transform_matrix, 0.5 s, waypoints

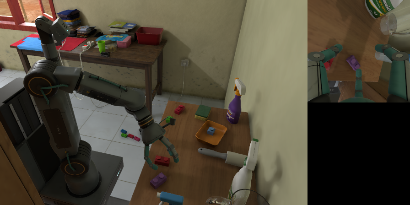R 450 25 95, 59 -31 -74, -10 -94 32, 89, tips 0 -53 147, 46 26 147, -46 26 147. Camera 552 -533 770, -21 78 -59, 96 26 0
matrix: 0.802 -0.104 0.588 0.450 0.108 -0.943 -0.314 0.025 0.588 0.315 -0.745 0.095; gripper: 0.089; thumb: 0.000 -0.053 0.147; index: 0.046 0.026 0.147; middle: -0.046 0.026 0.147

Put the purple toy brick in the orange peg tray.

matrix: 0.816 -0.153 0.557 0.431 0.071 -0.931 -0.358 -0.009 0.574 0.332 -0.749 0.084; gripper: 0.090; index: 0.045 0.027 0.146; middle: -0.046 0.027 0.147
